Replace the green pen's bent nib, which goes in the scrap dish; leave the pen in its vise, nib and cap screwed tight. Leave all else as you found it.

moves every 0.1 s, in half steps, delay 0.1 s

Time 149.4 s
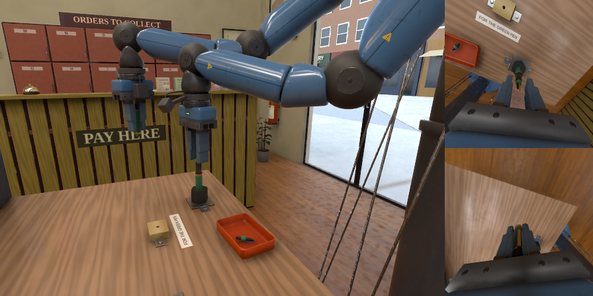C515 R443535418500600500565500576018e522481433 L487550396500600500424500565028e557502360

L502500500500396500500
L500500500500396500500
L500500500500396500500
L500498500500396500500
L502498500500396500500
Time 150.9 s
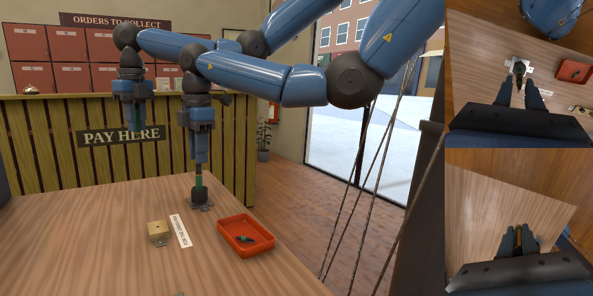C515 R443535418500600500565500576018e522481433 L487550396500600500562500422028e558502360

L500498500500440500500
L502498500500476500500
hold
hold
hold
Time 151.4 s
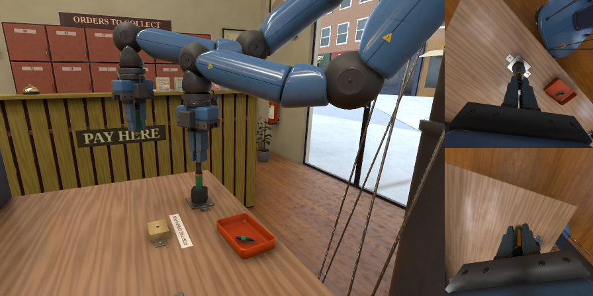C515 R443535418500600500565500576018e522481433 L487549396500600500582500442010e558502360

hold
L500500500
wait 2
L500500500500544500500
L500500500500588500500
L500500500500602500500
L500500500500604500500
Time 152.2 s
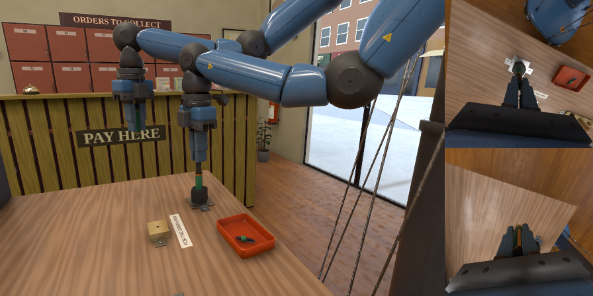C515 R443535418500600500565500576018e522481433 L487549396500600500542500409010e557502360

L500500500500604500500
L500500500500604502500
L500500500500604502500
L500500502500604500500
L500500502500604500500
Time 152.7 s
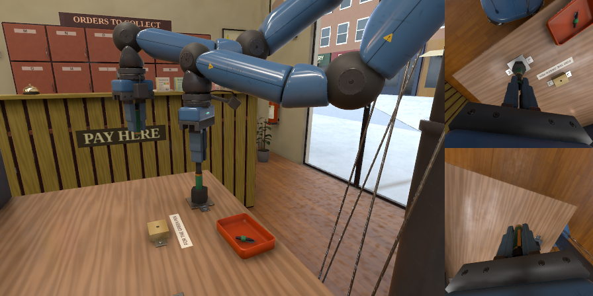C515 R443535418500600500565500576018e522481433 L487550396500600500447500415010e558502360

L500500502500604500500
L500500502500604500500
L500502502500604500500
L500502502502604500500
L500502502502604500500
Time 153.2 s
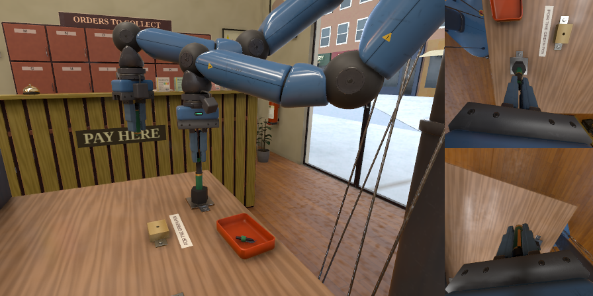C515 R443535418500600500565500576018e522481433 L487550396500600500400500498010e557502360

L500502502500604500500
L502502502500604500500
L502502502500604502500
L502502502500604500500
L502502502500604500500
